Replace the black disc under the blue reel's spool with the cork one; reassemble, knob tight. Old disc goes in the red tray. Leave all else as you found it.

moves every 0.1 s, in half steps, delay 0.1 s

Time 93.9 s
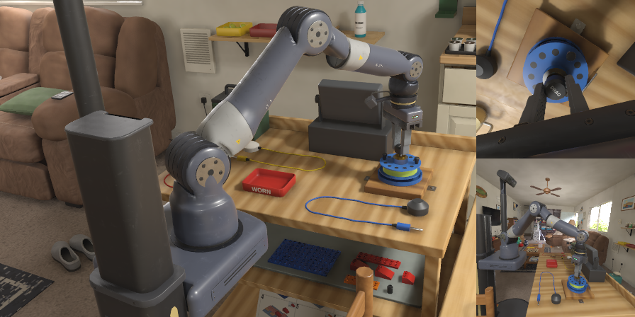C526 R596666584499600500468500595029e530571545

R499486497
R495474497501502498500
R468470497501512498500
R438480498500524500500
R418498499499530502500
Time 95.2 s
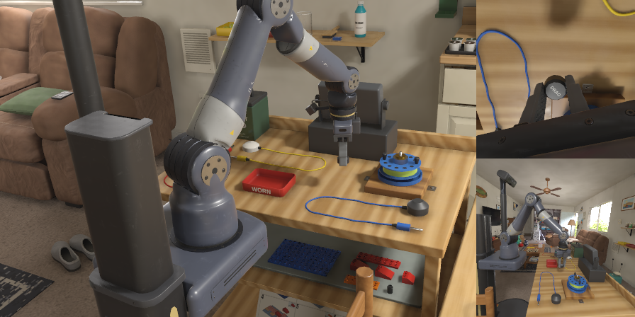C526 R555672584500600500519500598029e509554545

R422544499500532500500
R443550498500528500500
R468550497502522501500
R487542498
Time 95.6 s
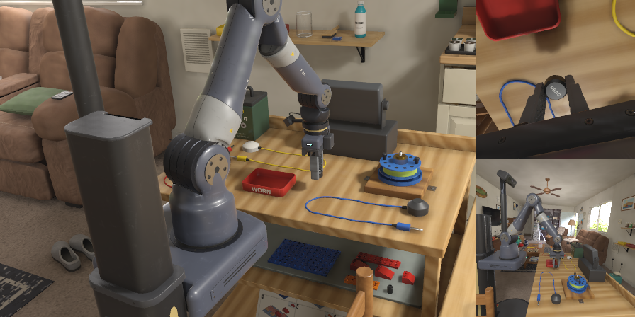C526 R539681584501600499542500591029e505554549

R496530498
R498520499500500500500
R499514497
R501508498
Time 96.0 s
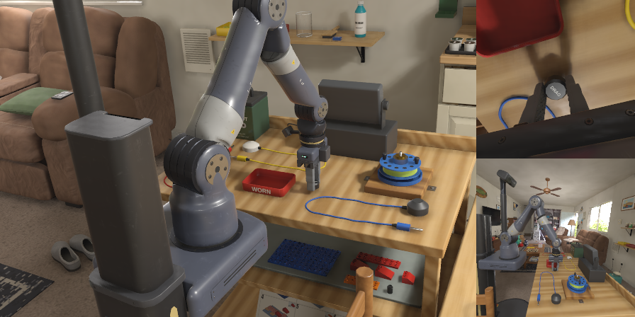C526 R537689584500600500546500589029e507557552

R501506498
hold
hold
R500500500500500500519
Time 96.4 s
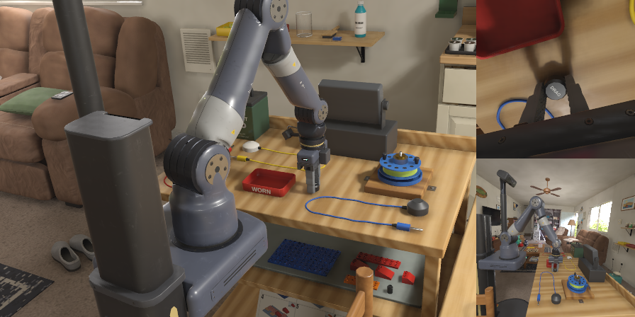C526 R537690584500600500546500589029e508558553

hold
hold
R499500497
R499498497
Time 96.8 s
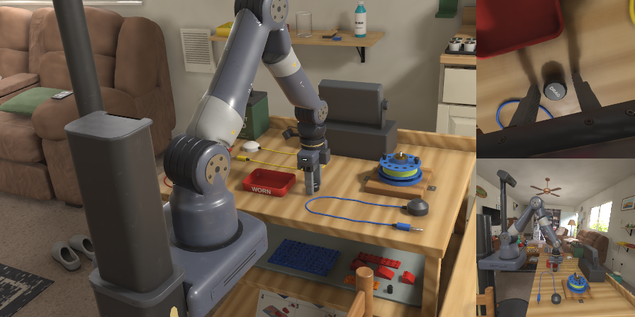C526 R537690584500600500546500589048e508558553

R499488497
R500478500
R500466500
R505456498500502500508
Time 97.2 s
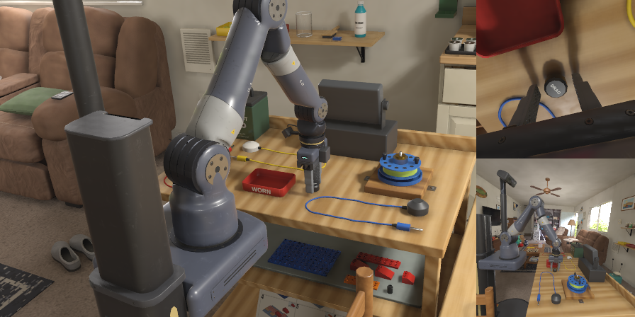C526 R537688584500600500546500589048e507557552

R528446498500512500500
R555440498500522500500
R579446499500526500500
R595456498500528500500
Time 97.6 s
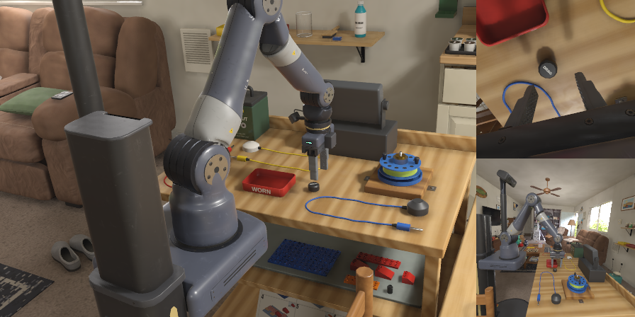C526 R543677584500600500553500585056e505553546

R603460500500530500500
R603462500500530500500
R601462499500528500500
R602464497500528500500
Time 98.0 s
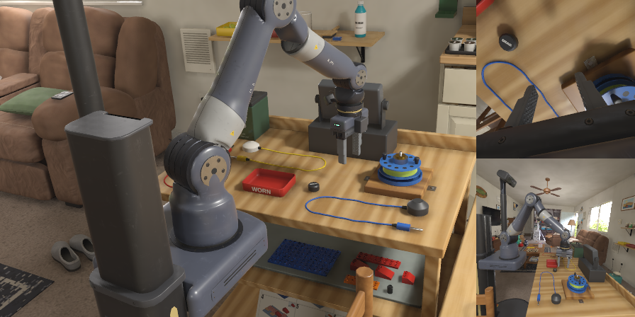C526 R564667584500600500571500571056e513556544

R602466497500528500500
R601472499500528500500
R585498500499526497500
R563526500499522497500
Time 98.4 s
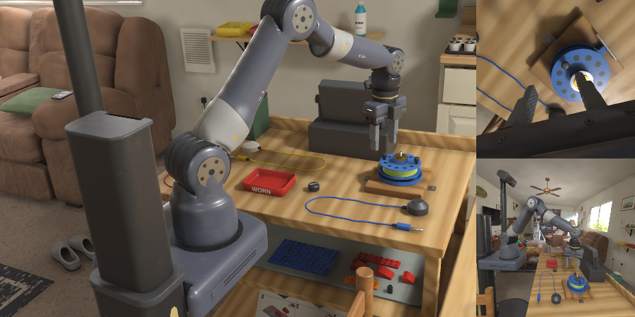C526 R587660584499600500584501554056e523564544

R534544499501514498500
R510546498
R498540499
R498532499500500500500
